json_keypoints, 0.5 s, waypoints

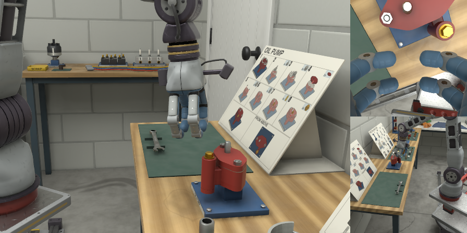R 410 -455 120, 2 -12 -99, -97 -23 1, 26, tips 19 -21 131, 18 21 131, -18 21 130, -18 -21 130. Camera -215 -723 343, 87 42 -26, 44 -90 2
{"arm": {"points": [406.9, -441.0, 238.7, 431.8, -450.1, 119.5, 387.3, -460.5, 119.7], "thumb": [18.8, -21.2, 130.8], "index": [18.4, 20.5, 130.8], "middle": [-18.4, 20.8, 130.5], "ring": [-18.4, -21.1, 130.5]}}

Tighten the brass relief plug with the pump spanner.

{"arm": {"points": [463.0, -348.6, 217.0, 495.7, -374.6, 102.2, 464.4, -407.2, 109.8], "thumb": [18.7, -21.1, 130.0], "index": [18.4, 20.7, 130.0], "middle": [-18.4, 21.0, 130.4], "ring": [-18.4, -21.3, 130.4]}}
